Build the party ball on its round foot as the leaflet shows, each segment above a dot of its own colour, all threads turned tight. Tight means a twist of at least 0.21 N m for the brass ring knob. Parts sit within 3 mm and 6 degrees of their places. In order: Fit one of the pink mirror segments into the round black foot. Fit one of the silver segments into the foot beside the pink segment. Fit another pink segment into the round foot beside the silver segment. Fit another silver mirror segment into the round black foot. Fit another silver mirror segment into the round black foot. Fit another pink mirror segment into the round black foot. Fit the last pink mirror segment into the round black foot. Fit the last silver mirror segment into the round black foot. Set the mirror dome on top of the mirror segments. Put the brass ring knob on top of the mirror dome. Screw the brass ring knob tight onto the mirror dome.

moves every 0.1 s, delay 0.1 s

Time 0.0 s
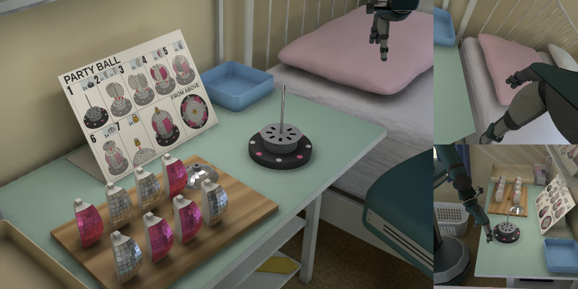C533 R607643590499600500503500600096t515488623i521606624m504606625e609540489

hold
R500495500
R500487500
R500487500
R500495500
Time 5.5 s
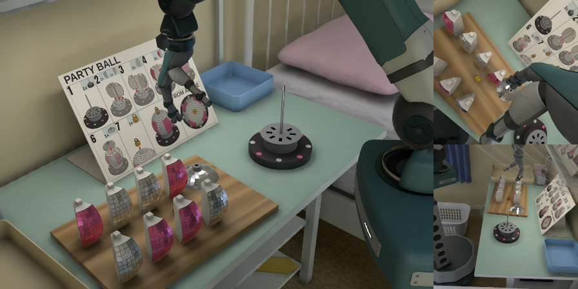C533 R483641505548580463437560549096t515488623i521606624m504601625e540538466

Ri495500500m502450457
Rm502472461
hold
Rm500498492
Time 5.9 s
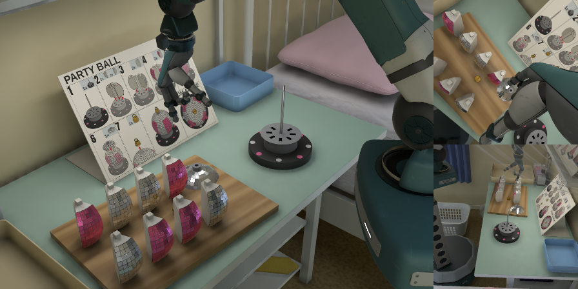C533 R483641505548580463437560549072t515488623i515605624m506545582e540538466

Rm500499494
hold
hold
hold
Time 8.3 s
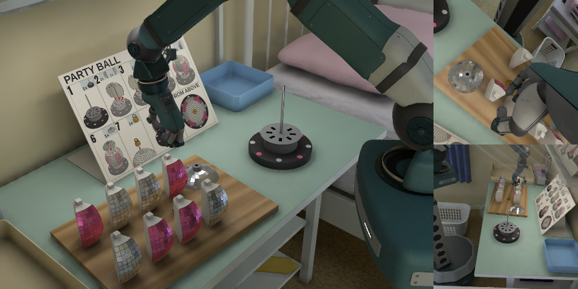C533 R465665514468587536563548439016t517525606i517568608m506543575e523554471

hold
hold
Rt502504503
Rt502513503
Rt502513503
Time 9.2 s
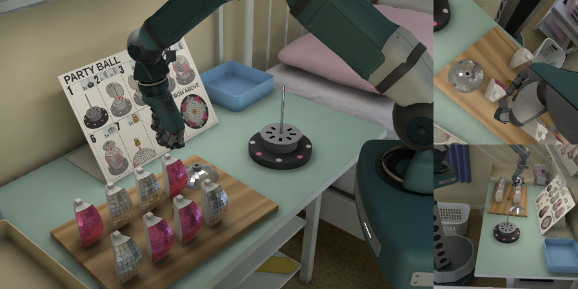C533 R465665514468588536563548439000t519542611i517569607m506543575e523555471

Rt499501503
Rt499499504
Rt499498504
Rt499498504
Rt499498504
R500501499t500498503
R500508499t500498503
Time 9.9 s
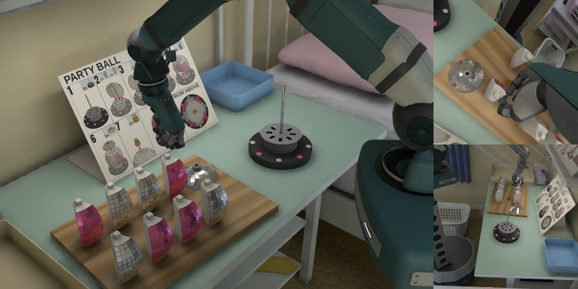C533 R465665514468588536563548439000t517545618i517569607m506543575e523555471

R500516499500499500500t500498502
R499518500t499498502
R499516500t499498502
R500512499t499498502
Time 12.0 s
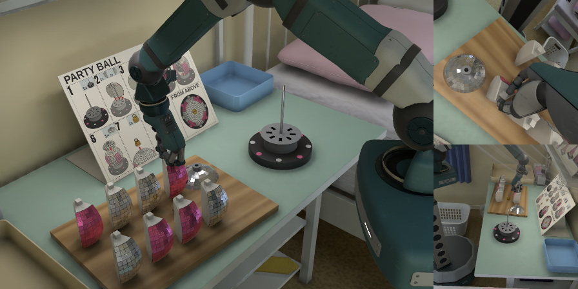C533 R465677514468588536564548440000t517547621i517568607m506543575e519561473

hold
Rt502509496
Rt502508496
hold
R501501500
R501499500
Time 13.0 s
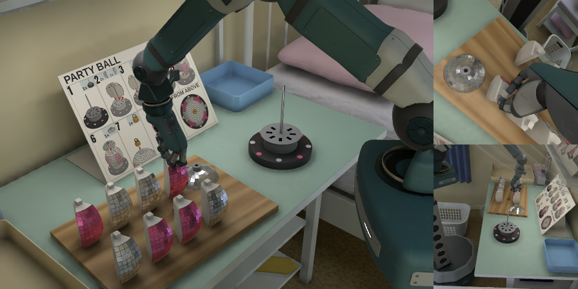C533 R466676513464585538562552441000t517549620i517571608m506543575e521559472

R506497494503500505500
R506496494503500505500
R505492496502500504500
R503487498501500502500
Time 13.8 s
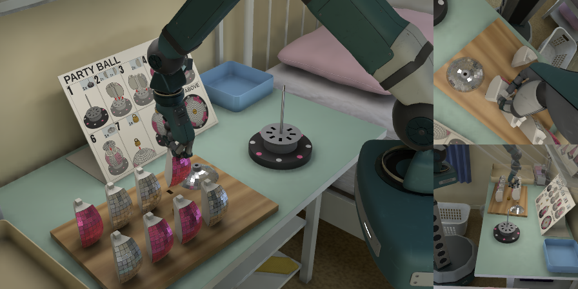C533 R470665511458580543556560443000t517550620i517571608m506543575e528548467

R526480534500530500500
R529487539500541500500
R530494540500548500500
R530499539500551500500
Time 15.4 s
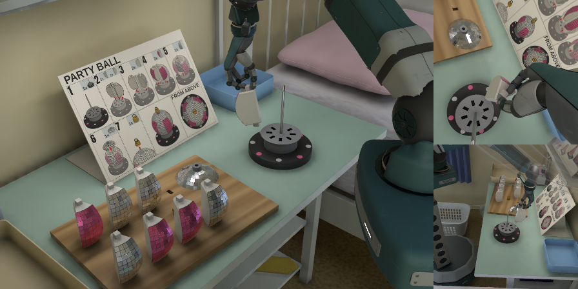C533 R523658570555579474428561533000t517550620i517571608m506543575e549564501

R520501523501536500500
R513501516501524500500
R506500508501512500500
R502500502500504500500
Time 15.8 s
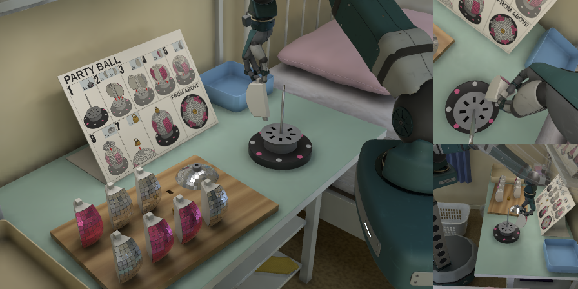C533 R530659578537580453451560563000t517550620i517571608m506543575e555571508

hold
hold
R504500494501497500500
R509501487501496500500
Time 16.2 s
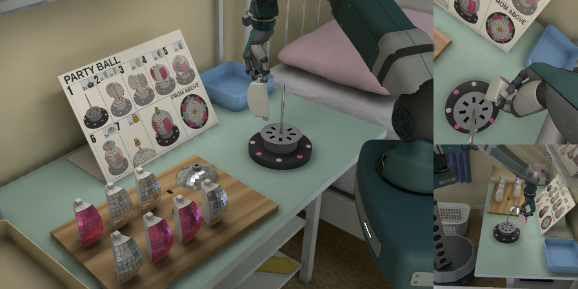C533 R530659578537580452451560563000t517550620i517571608m506543575e556571508

R511502485500497500500
R509504487
R505505493
R502505497
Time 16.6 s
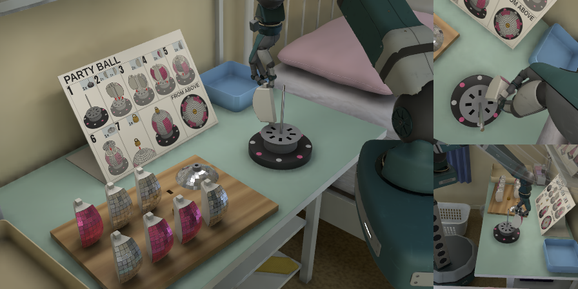C533 R534660572538580454449560562000t517550620i517571608m506543575e557564505

R501506499
R500506499
hold
hold
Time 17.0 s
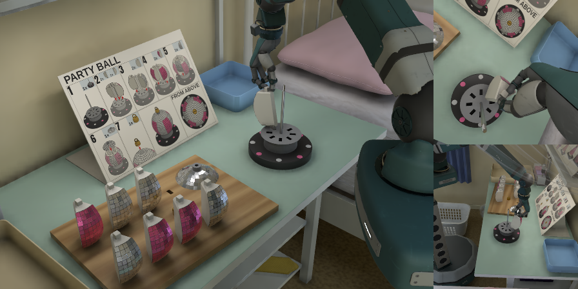C533 R535663572538580453449560561000t517550620i517571608m506543575e558565505

hold
R503501499
R507502497
R508502494
R507502493
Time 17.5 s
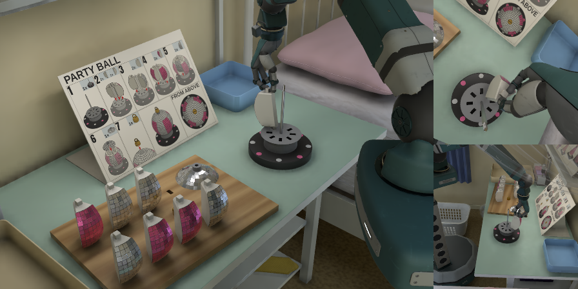C533 R536663571538580454449560561000t517550620i517571608m506543575e558564505

R506502492
R506502492
R504501495
Rt500503498
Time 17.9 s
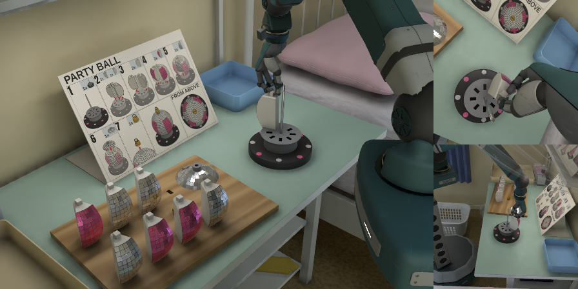C533 R538664568538580454449560562000t518550620i517571608m506543575e559561504

Rt501503498
Rt501501499
Rt501493503i500501500
Rt501488504i500501500
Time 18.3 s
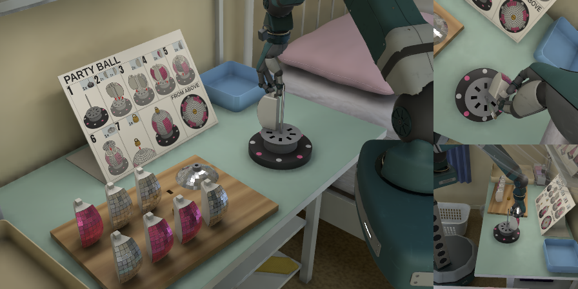C533 R539664568538580454449560562000t518548620i517570608m506543575e560560503

Rt500484505i500501500
Rt504493502
Rt506499501
Rt509501500
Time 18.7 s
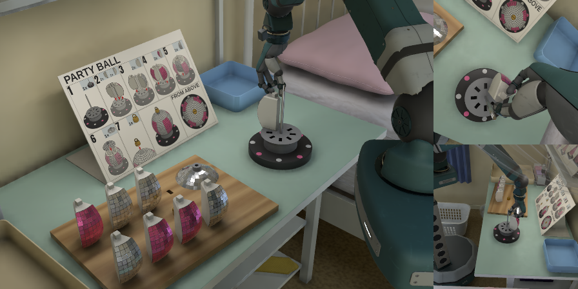C533 R539664568538580454449560562004t519538624i517571607m506543575e560561504

Rt509500500
Rt505499500
Rt498500500
Rt494501500
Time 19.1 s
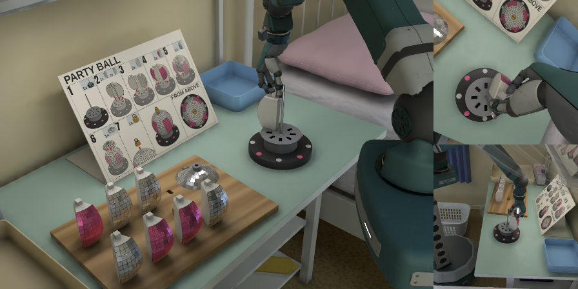C533 R539664568538580454449560562003t529539624i517571607m506543575e560561503

Rt493501500
hold
hold
R500489500t497485497i500498500
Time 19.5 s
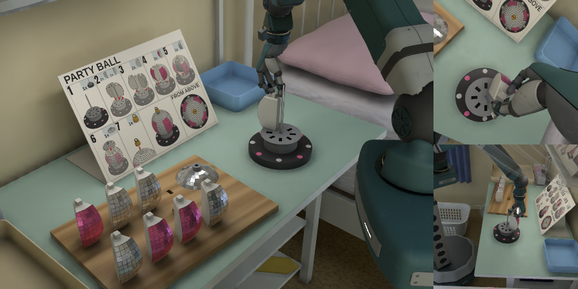C533 R539664568538580454449560562002t521540624i517571607m506543575e560561503

R500478499500499500500t496480489
R500472498500498500500t495477483
R499474495499496500500t496484486
R493481487499485500500t498495492
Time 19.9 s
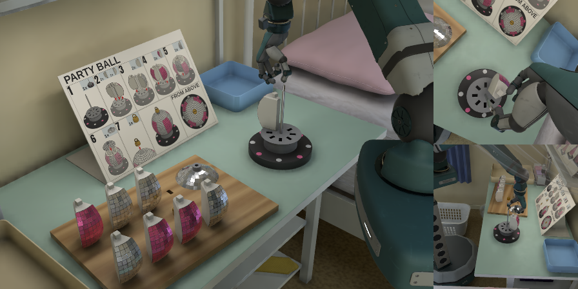C533 R539655567539580454448560561019t518522611i517569607m506543575e560557501

R486491477499473500500t500505497
R479500466498461500500t500504499
R476505460497454500500t500504500
R475507457497451500500t500502499i500497499m500500499
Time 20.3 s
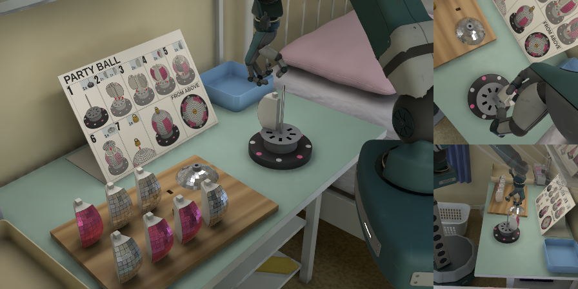C533 R533652557556579475427561531018t517523606i517569607m506543575e557551495

R475508456497450500500t500502500i500499500
R475507456497450500500t501503499i501496499m500500498
R475507456497450500500t501500501i500501501m500500501
R474508456496450500500t500500501m500500501
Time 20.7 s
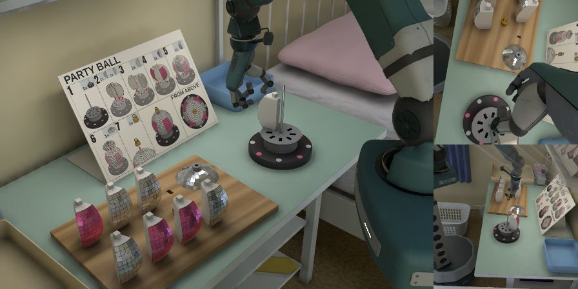C533 R522656540559579516426561472014t517526606i518567607m506543573e550544485

R475508456496450500500
R475508456496450501500
R476507457496450501500
R476507456496450501500
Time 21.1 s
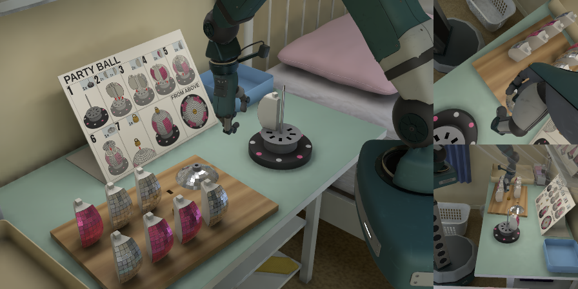C533 R510659522533581548466558426015t517526607i517568608m506543574e544540475

R476508456495450501500
R476508456495451500500
R476508457495451500500
R478510460495453501500
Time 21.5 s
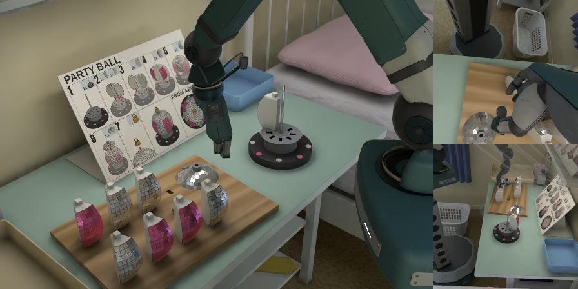C533 R498662503494585553525552419015t517526607i517568608m506543574e539538465

R481514465495459501500
R488518477497473500500
R494519489498486500500
R498512497499494500500
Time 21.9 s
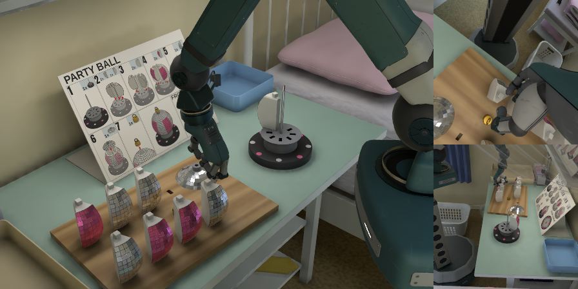C533 R489669489470587538562548438015t517526607i517568608m506543574e534539459

hold
hold
hold
hold
Rt502513503
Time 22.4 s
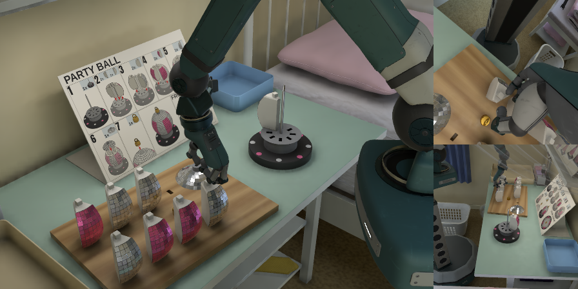C533 R489671489469588537564548440015t517526607i517568608m506543574e532541460

Rt501512504
Rt501513503
Rt501515501
Rt501512501
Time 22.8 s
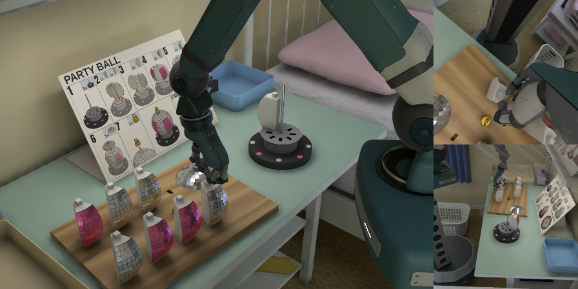C533 R489671489469588537564548440003t518538611i517568608m506543574e532541460

Rt500508502
Rt499502503
Rt499499504
Rt499498504
Rt499498504
Rt499498503
Rt500498503
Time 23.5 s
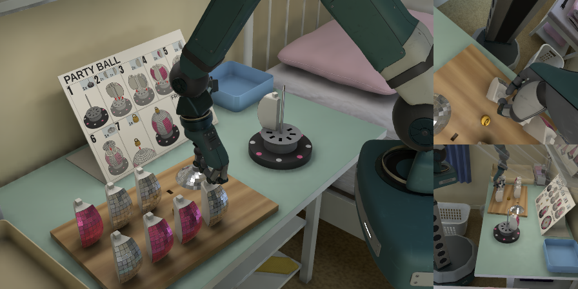C533 R489671489469588537564548440000t517545618i517568608m506543574e532541460

R500501500t500498503
R500503500
R500505500t499498502
R500506500t499498502
R500506500t499498502
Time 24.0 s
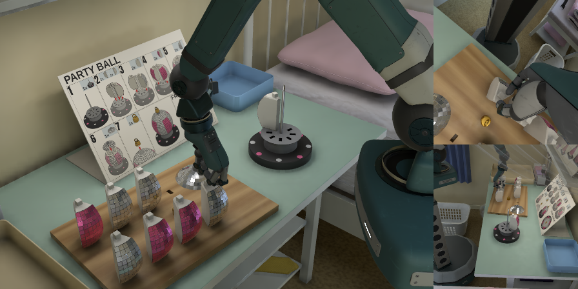C533 R489672489469588537564548440000t517542621i517568608m506543574e531541460

R500506500t500498501
R500506500t500498501
R500506500
R500506500
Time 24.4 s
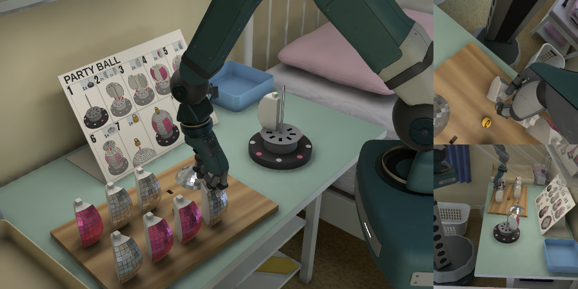C533 R489675489469588537564548440001t516540623i517568607m506543574e530543461

Rt499499501
hold
hold
Rt500499500
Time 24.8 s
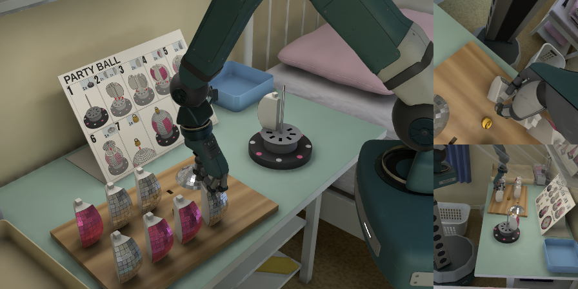C533 R489676489469588537564548440002t515539624i517568608m506543574e529544461

Rt502485501
Rt500488501
Rt501509499
Rt501522495
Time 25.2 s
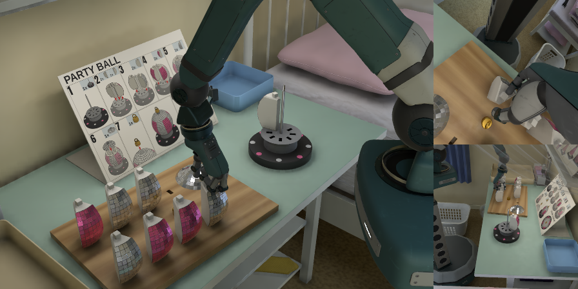C533 R489676489469588537564548440013t516528625i517568608m506543574e529544461

hold
hold
Rt501506497
Rt501506497
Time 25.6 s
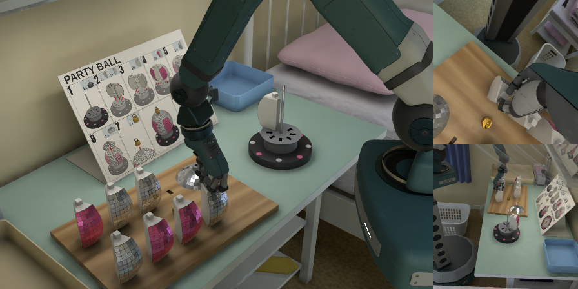C533 R489676489469588537564548440000t517548621i517569608m506543574e529544461

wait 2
R500499500
R500497500
R502496498501500502500
R504497496502500504500
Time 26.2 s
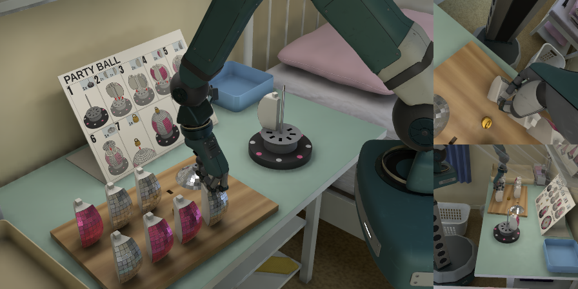C533 R489676489469588537564548440000t517548620i517570608m506543574e529543461

R506497495503500505500
R506497495503500505500
R506497494503500505500
R505496494503500505500
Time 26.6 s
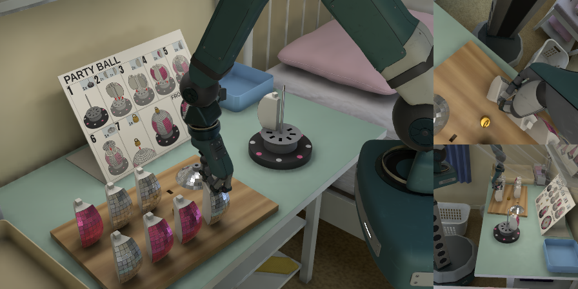C533 R491674487463584540560554441000t517549620i517570608m506543574e532540459

R505494495502500504500
R503491497501500503500
R502485499
R501478501
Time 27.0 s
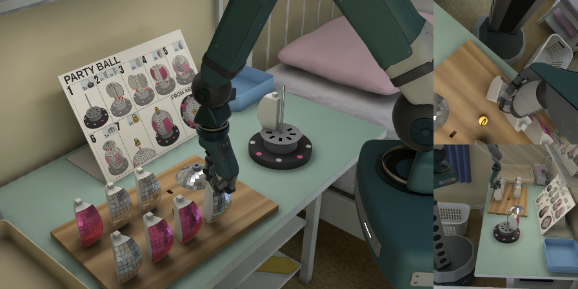C533 R493672485458580543557560443000t517549620i517570608m506543574e536537457

R503474511500504500500
R506473522500509500500
R510477536500519500500
R512483545500530500500
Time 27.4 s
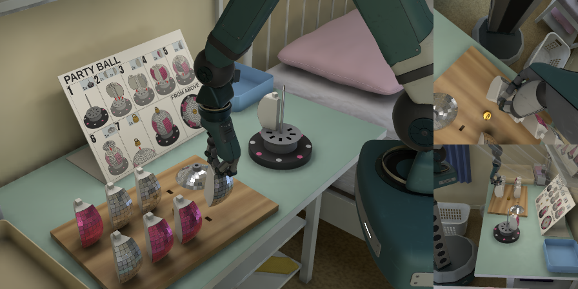C533 R494661490460580545553560440000t517549620i517570608m506543574e544532455

R514490550500538500500
R514496552500543500500
R515500551500546500500
R515501550500547500500
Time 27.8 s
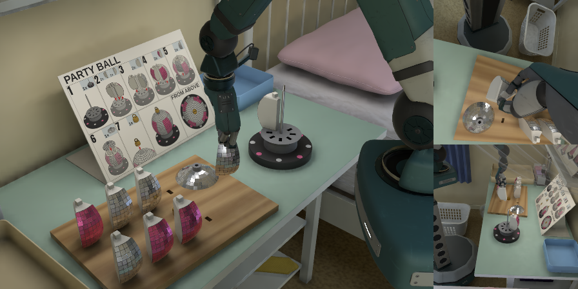C533 R501656511488580559516560422000t517549620i517570608m506543574e546533463

R515501550500547500500
R515501550500547500500
R515502550500546500500
R515502549501546500500
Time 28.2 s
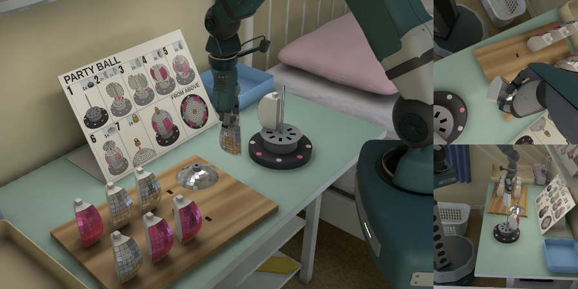C533 R509657532529580552462560429000t517549620i517570608m506543574e546540476

R515501549501546500500
R515501549501546500500
R514501547501545500500
R513501542501541500500
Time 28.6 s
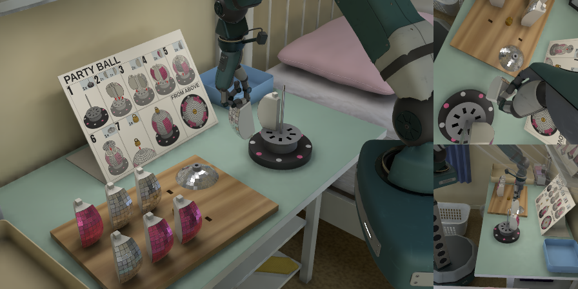C533 R517657552556580522426560469000t517549620i517570608m506543574e547550490

R510501533501532500500
R507501522501521500500
R503500510501511500500
R501500503
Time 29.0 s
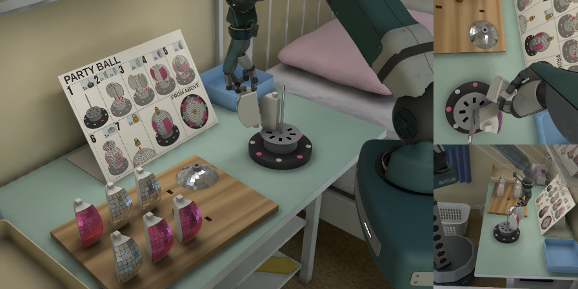C533 R522658565560580494421561507000t517549620i517570608m506543574e549560499

hold
hold
R507502500499498499500
R514504499497497499500
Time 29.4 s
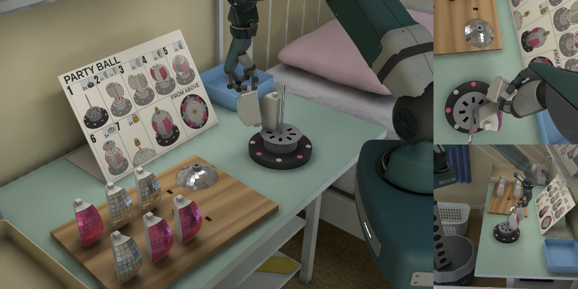C533 R522658566560580492421560510000t517549620i517570608m506543574e549561499

R517505499
R516505498498499499500
R511505498
R505506499
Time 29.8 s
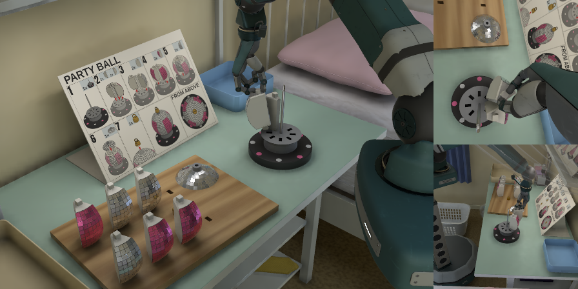C533 R528660566561579491422562506000t517549620i517570608m506543574e552560500

R501506500
R500505500
R500503500
hold
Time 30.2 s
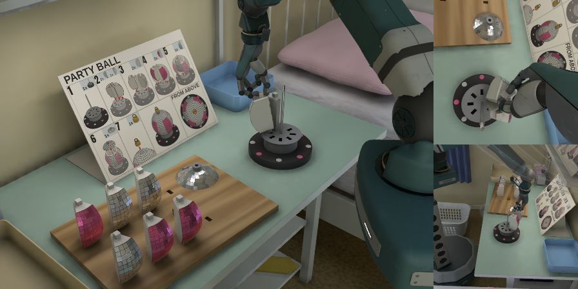C533 R530662566561578491422562506000t517549620i517571608m506543574e552561501

hold
hold
R504501499501500500500
R507503498502500501500
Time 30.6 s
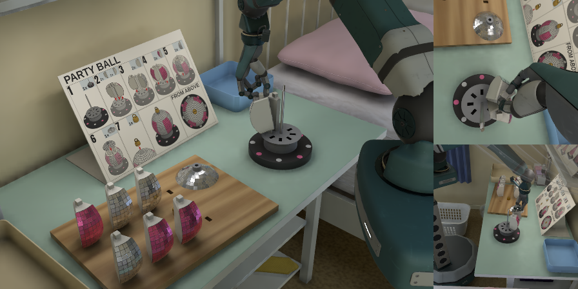C533 R530663566561579491422562506000t517549620i517571608m506543574e552561501

R509503498502500501500
R509502498502500501500
R509502498
R509501498501500500500
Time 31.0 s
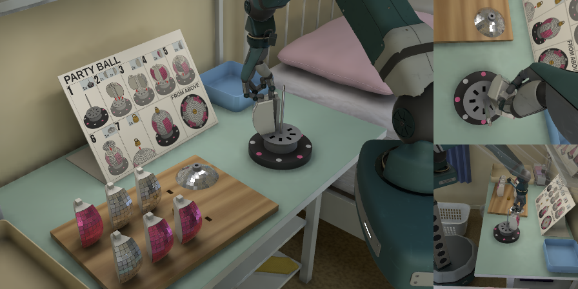C533 R533664565560580493421561508000t517549620i517571608m506543574e554559500

R506501499
R502501500500500500500t501504498
R500501500
hold
Rt501496501i500501500
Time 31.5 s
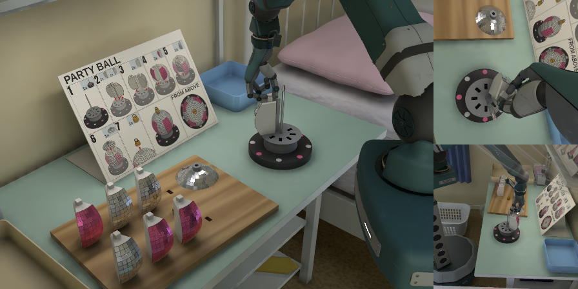C533 R535664565560580494421560508000t517548621i517570608m506543574e555557500

Rt501492503i500501500
Rt500488504
Rt505492503i500500501
Rt504499501
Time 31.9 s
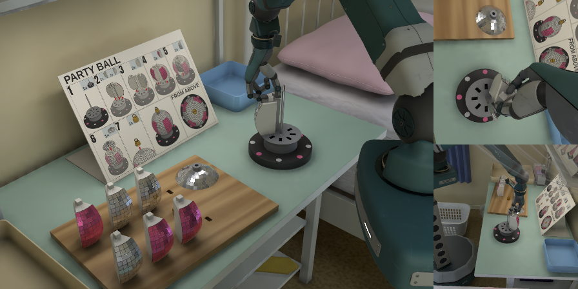C533 R535664565560580494421560508002t518539624i517570608m506543574e555558500

Rt505503499
Rt503505499i500501500
Rt501503499i500501500
hold
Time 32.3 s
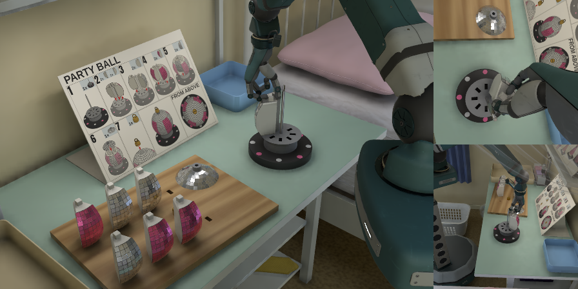C533 R535664565560580494421560508000t524541623i517570608m506543574e555558500

Rt499500500
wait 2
R500490500t496482498i500499500
R500479500t495477489
R500473499t494477484
